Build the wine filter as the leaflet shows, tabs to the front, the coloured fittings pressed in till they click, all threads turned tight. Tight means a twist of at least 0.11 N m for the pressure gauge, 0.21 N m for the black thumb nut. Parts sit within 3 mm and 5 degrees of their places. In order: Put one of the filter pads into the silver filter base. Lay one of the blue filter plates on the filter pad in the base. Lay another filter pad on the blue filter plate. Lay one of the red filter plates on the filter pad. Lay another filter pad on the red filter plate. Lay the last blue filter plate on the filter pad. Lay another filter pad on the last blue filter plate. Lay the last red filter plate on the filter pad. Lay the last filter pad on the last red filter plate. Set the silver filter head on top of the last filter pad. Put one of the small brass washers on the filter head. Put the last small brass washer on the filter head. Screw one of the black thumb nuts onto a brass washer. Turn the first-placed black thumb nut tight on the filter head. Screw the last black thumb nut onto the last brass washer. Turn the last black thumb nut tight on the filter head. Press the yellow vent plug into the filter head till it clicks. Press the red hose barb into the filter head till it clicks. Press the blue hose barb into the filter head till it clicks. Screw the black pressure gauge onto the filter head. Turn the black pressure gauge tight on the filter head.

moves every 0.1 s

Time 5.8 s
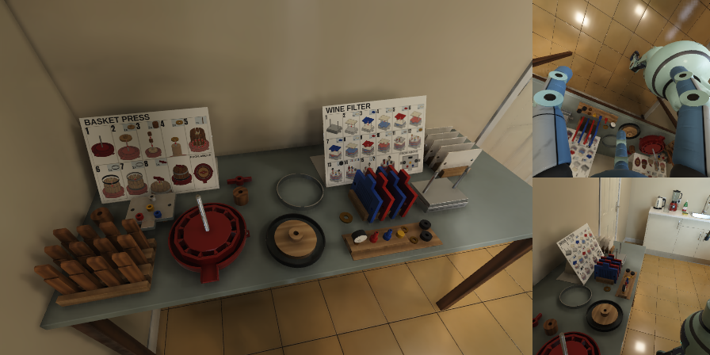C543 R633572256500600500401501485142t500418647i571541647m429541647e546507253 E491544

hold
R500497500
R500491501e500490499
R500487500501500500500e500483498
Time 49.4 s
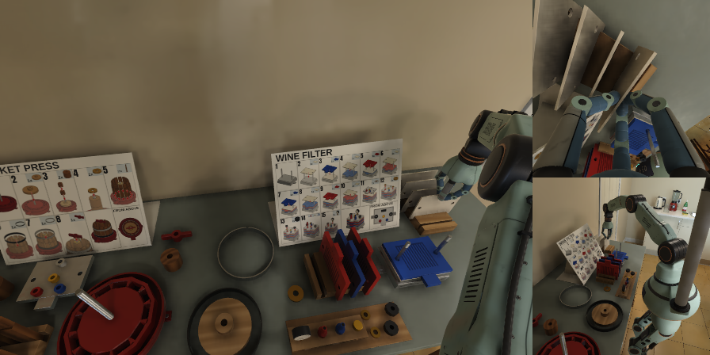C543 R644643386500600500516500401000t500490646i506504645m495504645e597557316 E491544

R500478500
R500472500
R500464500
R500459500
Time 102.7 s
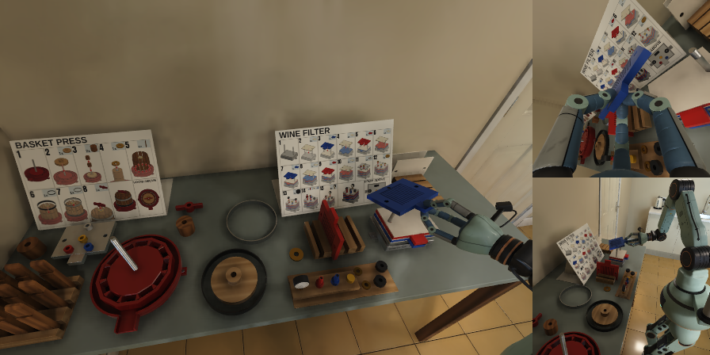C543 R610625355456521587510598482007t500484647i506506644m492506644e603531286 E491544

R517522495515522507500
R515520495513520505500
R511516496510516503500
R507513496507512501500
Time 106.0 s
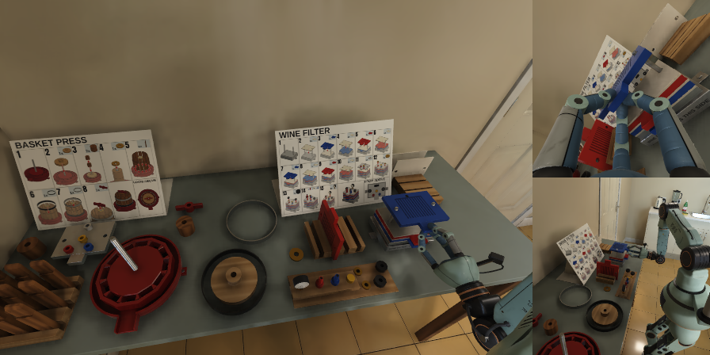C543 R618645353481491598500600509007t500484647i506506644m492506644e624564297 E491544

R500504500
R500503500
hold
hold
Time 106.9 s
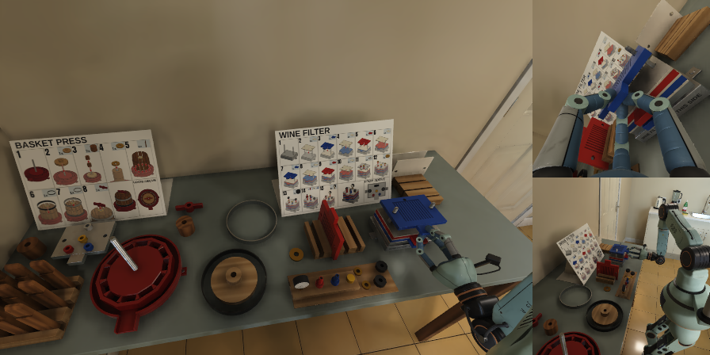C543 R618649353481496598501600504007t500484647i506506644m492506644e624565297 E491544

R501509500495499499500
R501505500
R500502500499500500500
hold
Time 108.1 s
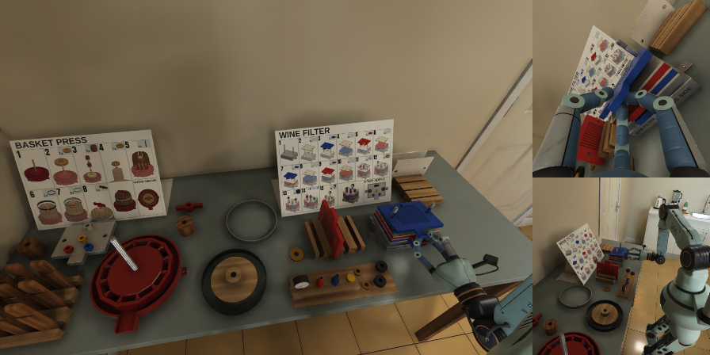C543 R618652353481501598502600499019t500478647i512510645m488509645e624565296 E491544

Rt500498499m488504502
Ri505501501m490504502
Rt500501500i503500501m494502501
Ri502499501m500500501
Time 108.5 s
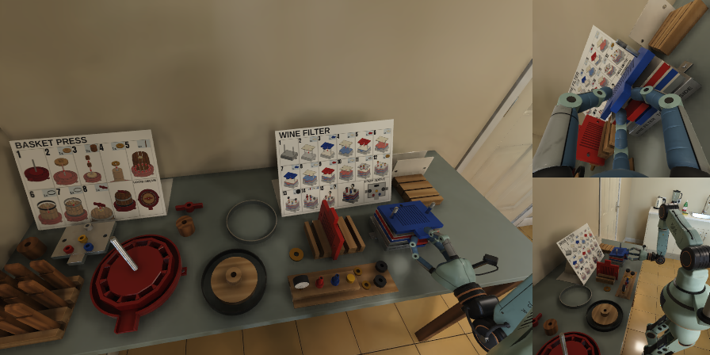C543 R618652353481501598502600499032t500477647i519512646m477513647e624565297 E491544

Rm503499500
hold
hold
R501500497i501498500m501499500
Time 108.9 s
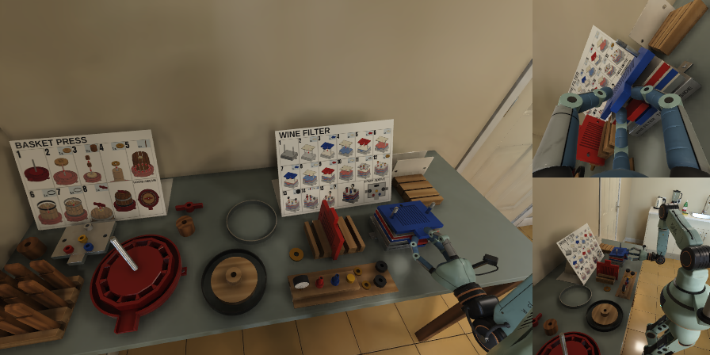C543 R618652352481501598502600499030t500477647i520512647m480512647e624565297 E491544

R501499494
R502498489
R502497484t500501500i499499500m501499500
R503494480t500505498i493496497m506496497
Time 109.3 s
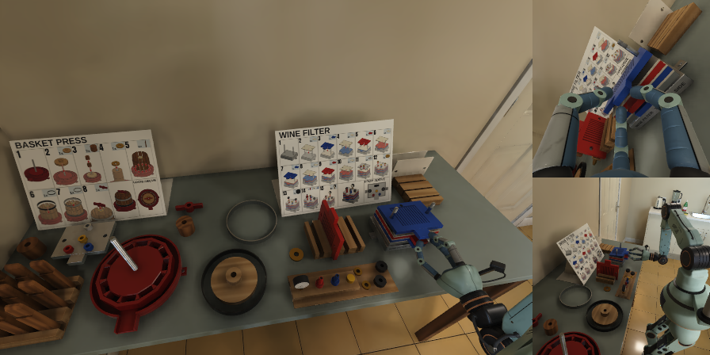C543 R619651347481501598502600499029t500478647i520511647m481511647e626564293 E491544

R503490480t500506497i491496496m508495496
R504487484498499500500t500500501i499500500m500500501
R504486490494497500500t500498502m497502502
R506484498489494500500
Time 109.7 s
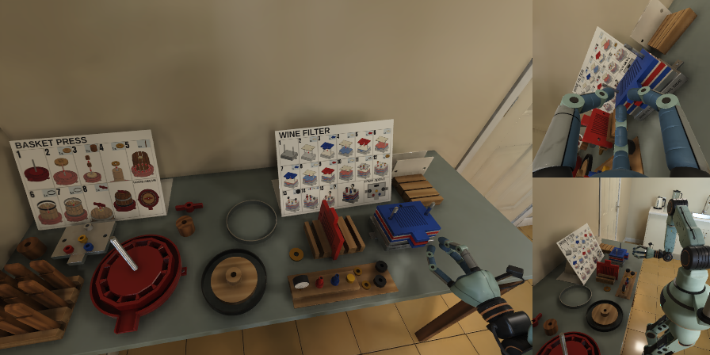C543 R621646341478507597502600493024t500480647i517510646m483510646e627557286 E491544

R507483505485492501500t500499500
R507482512480490501500
R508480518475489500500
R507479524472490498500
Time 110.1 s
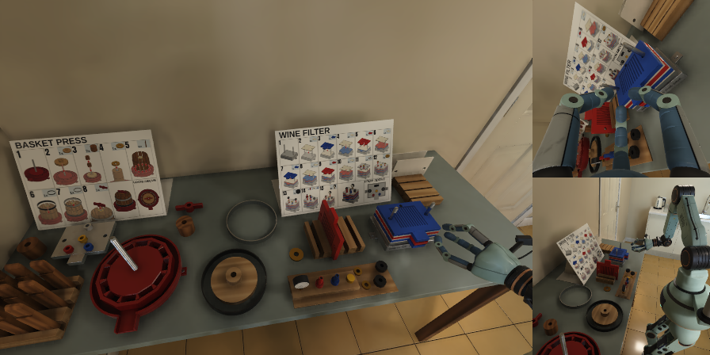C543 R624638347464536586505593463025t500479647i518510646m482510646e614538282 E491544

R507479528471491497500
R506481529473494496500
R504484527478497495500
R502487521483499495500
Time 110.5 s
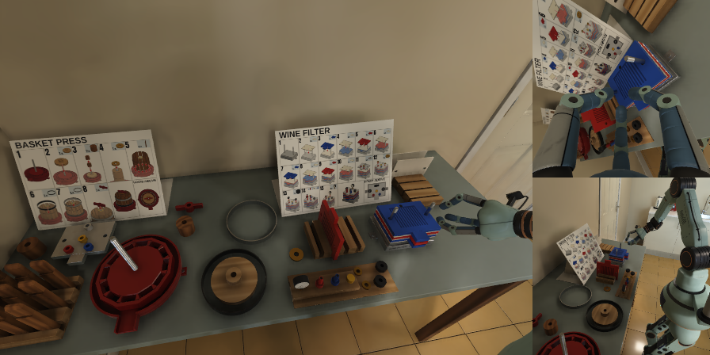C543 R626631358461567564515573433025t500479647i518510646m482510646e599528285 E491544

R501492514488500496500
R501496508494500498500
R500499503498500500500
hold
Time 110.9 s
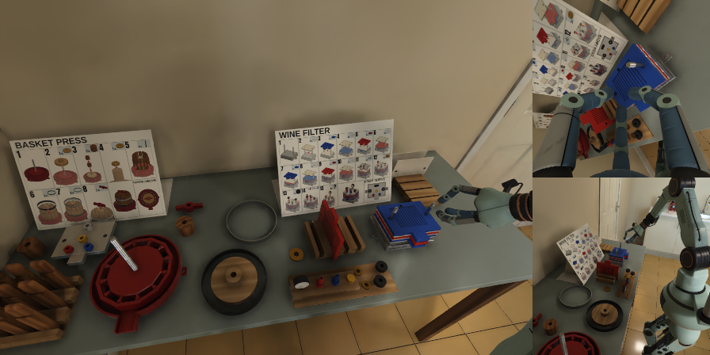C543 R626630361463573558516566427025t500479647i518510646m482510646e596527286 E491544

hold
hold
B503496500
B508490500
B513484500
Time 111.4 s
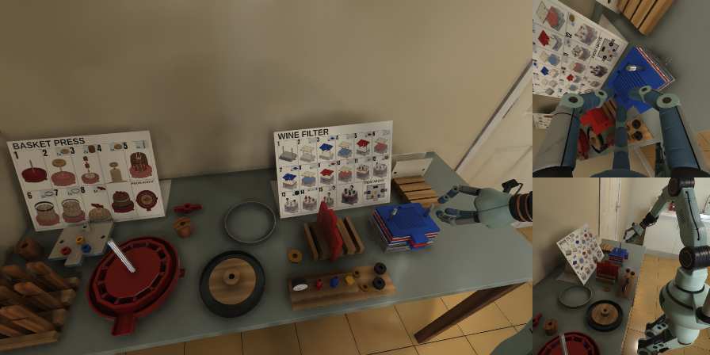C543 R626629361463573558516566427025t500479647i518510646m482510646e595526286 E491544

B518478500
B522473500
B525470500
B527468499
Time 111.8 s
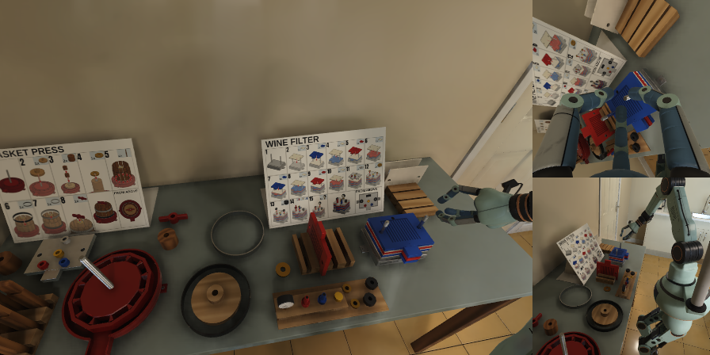C543 R626630361463573558516566427025t500479647i518510646m482510646e594527285 E491544

B528466499
B528465500
B527467500
B524471500
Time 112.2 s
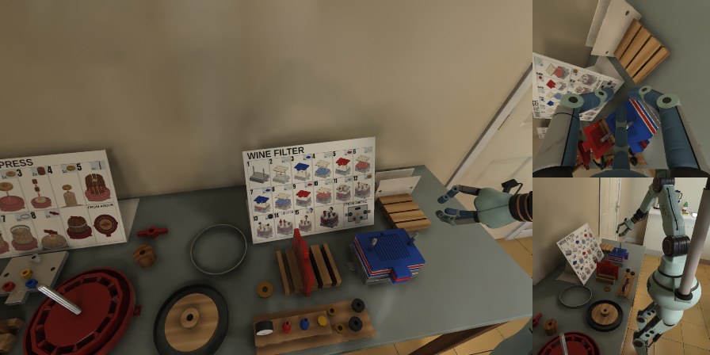C544 R626630361463573558516566427025t500479647i518510646m482510646e594527284 E491544

B521475500
B517479500
B512484500
B507491500
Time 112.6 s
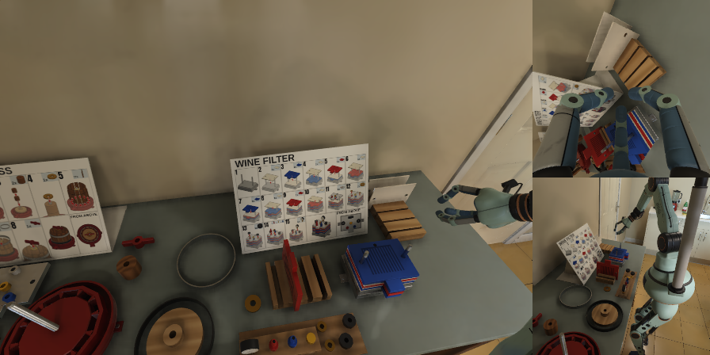C544 R626630361463573558516566427025t500479647i518510646m482510646e595527285 E491544

hold
hold
hold
hold
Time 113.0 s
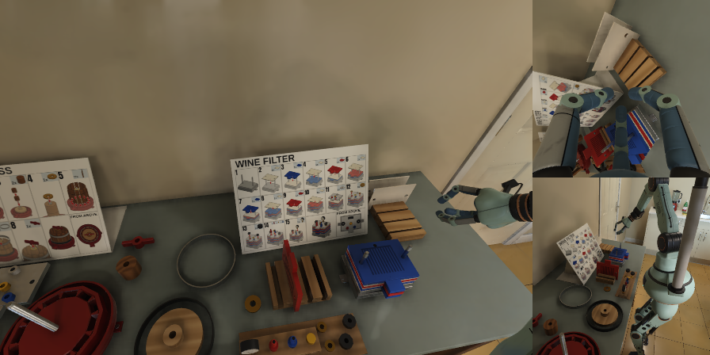C543 R626630361463573558516566427025t500479647i518510646m482510646e596527287 E491544

hold
hold
hold
hold
hold
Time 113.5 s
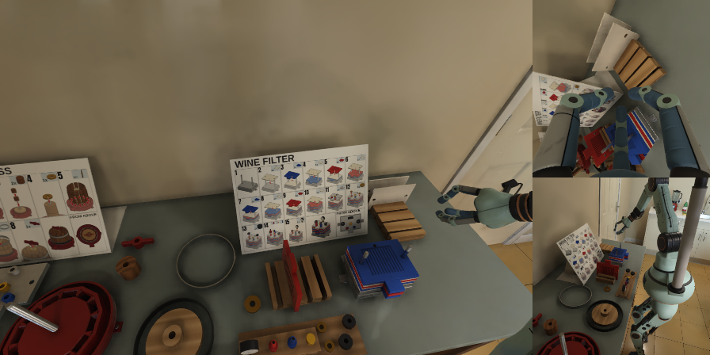C543 R626630361463573558516566427025t500479647i518510646m482510646e596527287 E491544

R499500504498500499500
R497500509495500499500
R495500517490500498500
R492501525486501496500
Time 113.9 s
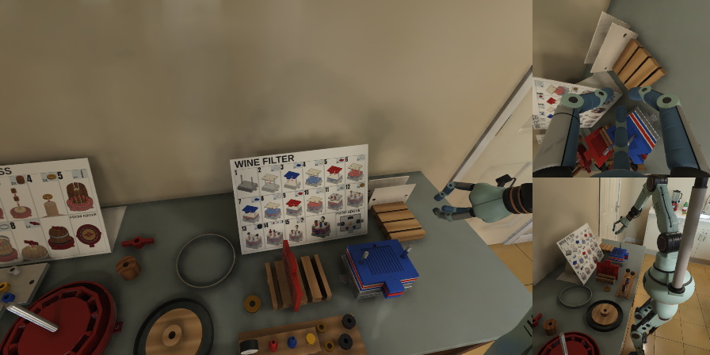C543 R625630365464578552517560422025t500479647i518510646m482510646e594527289 E491544

R489501533482502493500
R487501539480502491500
R484502543478503489500
R483502545478505487500
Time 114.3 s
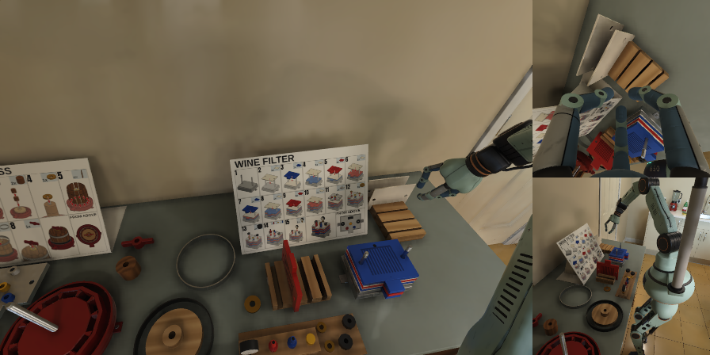C543 R619631380476593527521532408026t500479647i518510646m482510646e588533301 E491544

R483502542480506486500
R485502535484506487500
R488502527489505489500
R491501518493503492500
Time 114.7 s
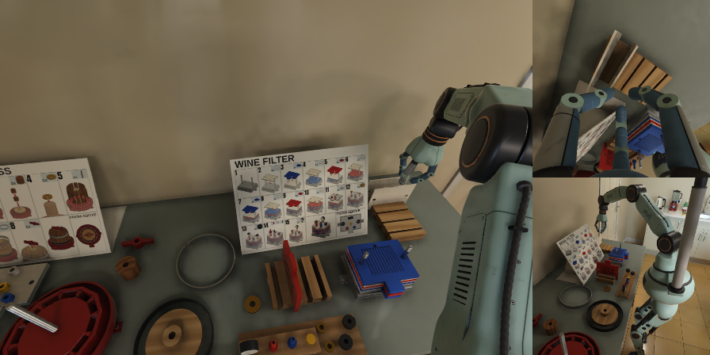C544 R613632395495600504517505401026t500479647i518510646m482510646e582546316 E491544

R495501510496502495500
R498501504498501497500
R499500501
hold
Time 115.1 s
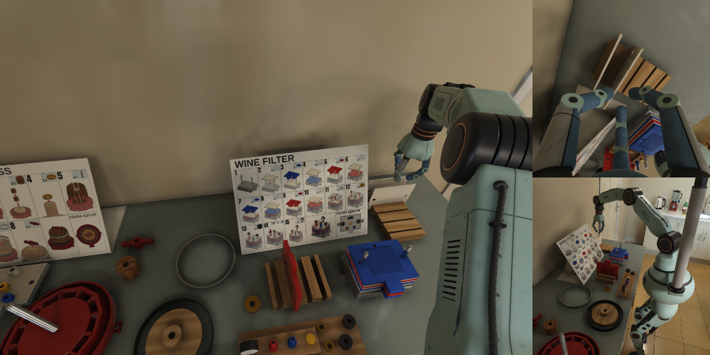C543 R612632398500600500515500401026t500479647i518510646m482510646e580549319 E491544

hold
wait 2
R501504500
R500509500
R500515500
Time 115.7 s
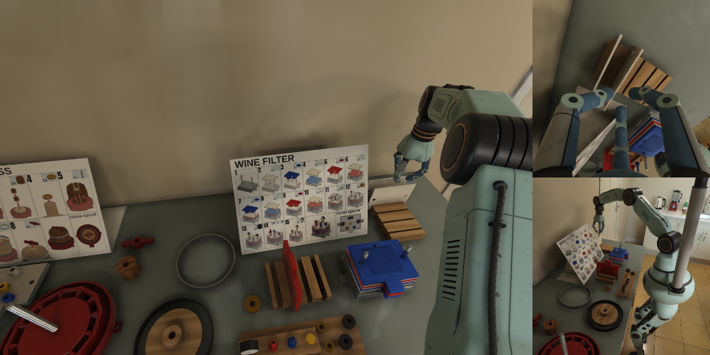C543 R612634398500600500515500401026t500479647i518510646m482510646e580550319 E491544

R500519500
R500518500
R499515500
R499513500501500500500
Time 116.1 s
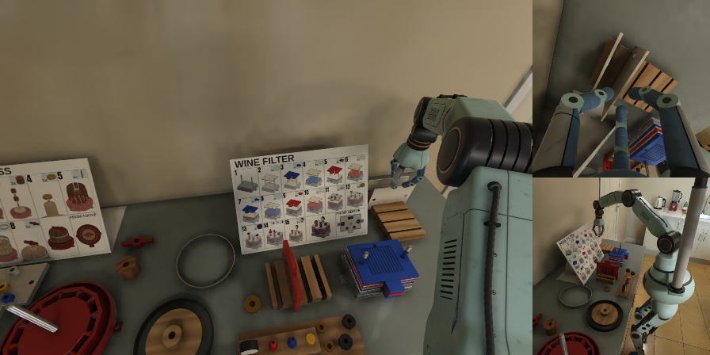C543 R612642398500600500515500401026t500479647i518510646m482510646e581552321 E491544

R500513500
R501511500
R500509500
R500506500
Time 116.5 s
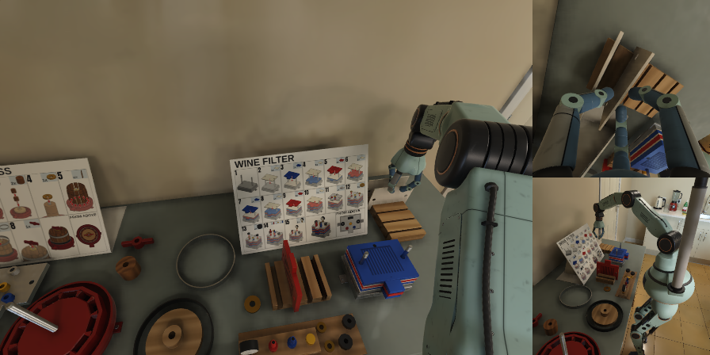C543 R612647398500600500515500401026t500479647i518510646m482510646e581554321 E491544

hold
hold
Rt500505500i496498500m504498500
hold
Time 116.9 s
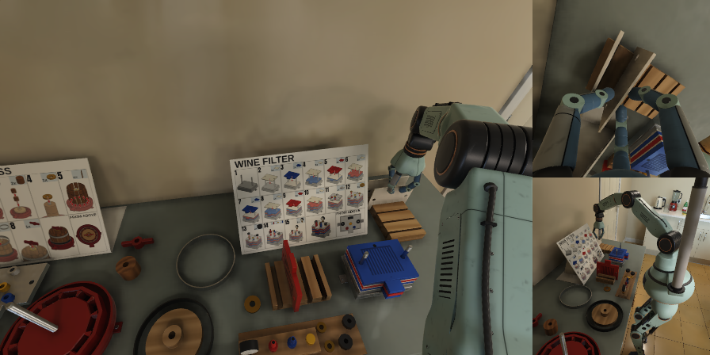C543 R612647398500600501515500401022t500481647i516509646m484509647e581554322 E491544

Rt500505500i496498500m504498500
Rt500505500i496498500m504498500
Rt500505500i496498500m504498500
Rt500505500i496498500m504497500
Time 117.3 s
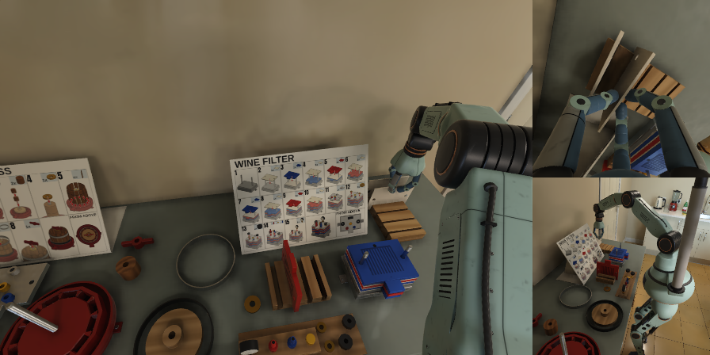C543 R612647398500600501515500401011t500488647i512507647m488507647e581554322 E491544

Rt500505500i496497500m504497500
Rt500501500i496497500m505497500
Rt500499500i495497500m500500499
Ri495496499
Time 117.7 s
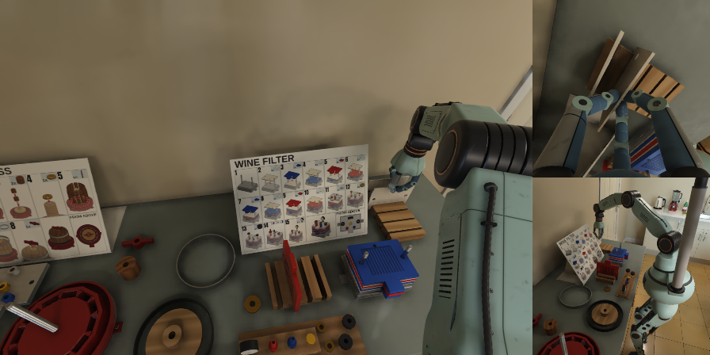C543 R612647398500600501515501401006t500487647i508505648m491506647e581554322 E491544

Rt500502499i496497499m501499499
Rt500510495i490494493m512493494
Rt500518490i481489485m521488487
Rt500523487i476485479m525485481
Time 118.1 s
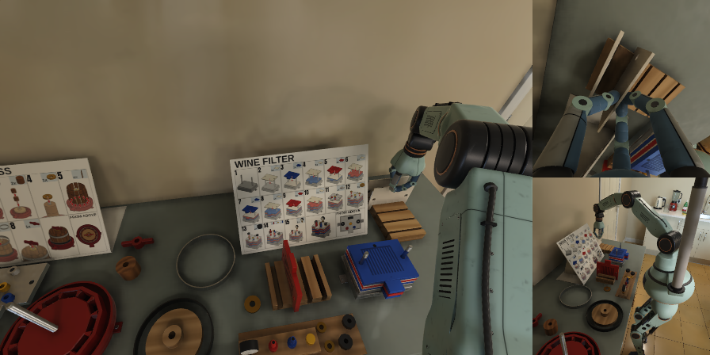C543 R612647398500600501515500401000t500490646i505504646m494504645e581554322 E491544

hold
hold
R500497500
R500494500
R500488500
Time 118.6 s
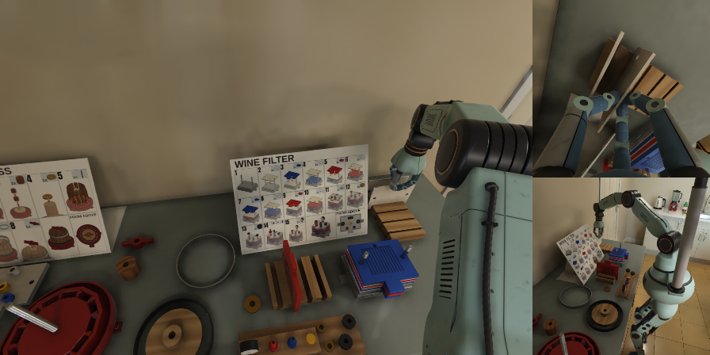C543 R612645398500600501515501401000t500490646i505504646m495504645e581553321 E491544

R500483500
R500477500
R500472500
R500464500
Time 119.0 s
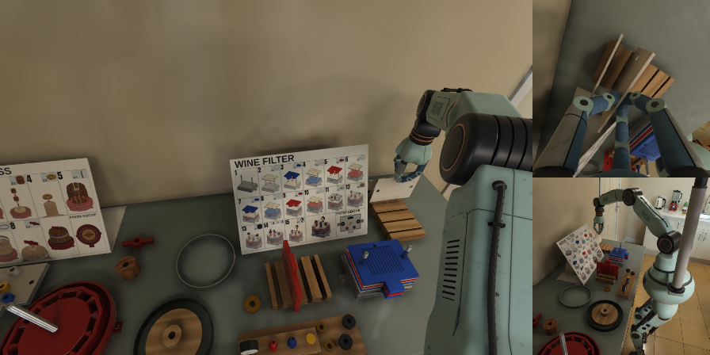C543 R612634398500600501515501401000t500490646i505504646m495504645e580550319 E491544

R500459499
R500457500
R501460499
R502471498501499501500
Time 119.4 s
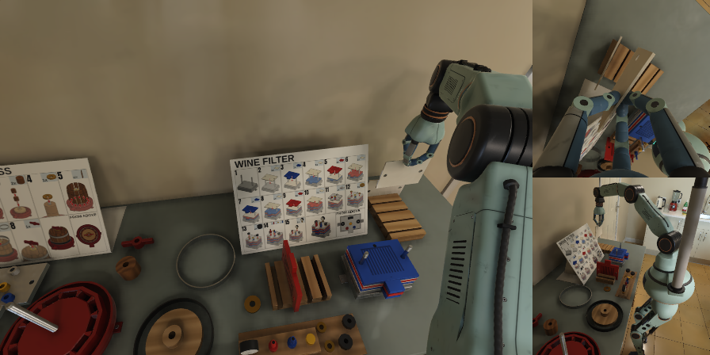C543 R612617398500600501515501401000t500490646i505504646m495504645e580546317 E491544

R502484496504498501500
R504494493507496502500
R505501489510495503500
R507505484515494504500
